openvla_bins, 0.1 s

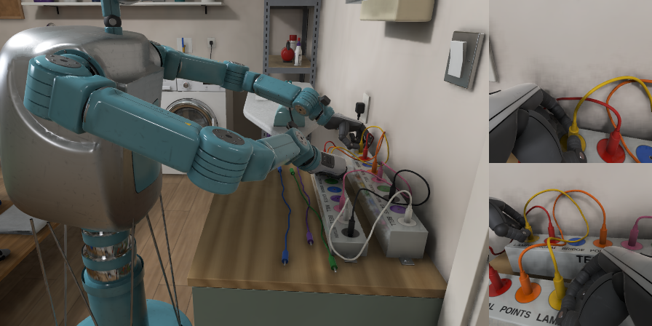R 234 36 1008, 12 42 90, 99 6 -16, 0, tips 18 39 106, 20 50 106, 6 43 72. L 351 -39 1083, 30 89 -33, -91 17 -37, 1, tips 18 -35 106, 19 -57 109, 7 -45 63. Base. Camera 436, 0 -93 -37

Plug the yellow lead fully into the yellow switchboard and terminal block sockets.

128 128 127 128 128 128 0 128 126 129 128 131 130 128 129 129 128 126 127 128 128 128 0 127 138 134 126 118 135 128 128 128 128 128 128
